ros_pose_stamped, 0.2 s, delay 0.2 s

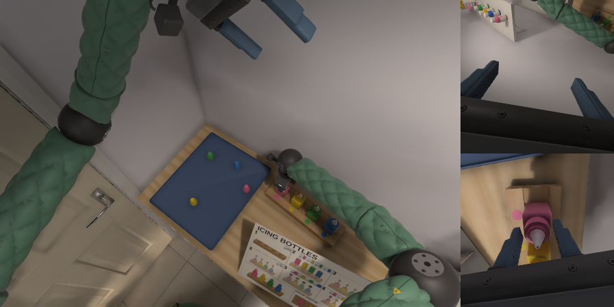R 802 -358 109, 0 0 -100, 95 -31 0, 46. L 659 -281 912, 0 -75 -67, 42 61 -68, 110. Base. Camera 335 -315 1169, 46 17 -87, 25 -97 -6
right_pose: {position: {x: 0.8023, y: -0.3576, z: 0.1088}, orientation: {x: 0.809, y: 0.588, z: 0.000, w: 0.001}}
right_gripper: {position: 0.0463}
left_pose: {position: {x: 0.6593, y: -0.2807, z: 0.9120}, orientation: {x: 0.195, y: 0.892, z: -0.399, w: 0.089}}
left_gripper: {position: 0.1100}
base: {forward: 0.0000, left: 0.0000, turn_left: 0.000}

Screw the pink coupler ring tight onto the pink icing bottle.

right_pose: {position: {x: 0.8024, y: -0.3575, z: 0.1084}, orientation: {x: 0.501, y: 0.865, z: 0.001, w: -0.001}}
left_pose: {position: {x: 0.6592, y: -0.2807, z: 0.9118}, orientation: {x: 0.195, y: 0.892, z: -0.399, w: 0.089}}
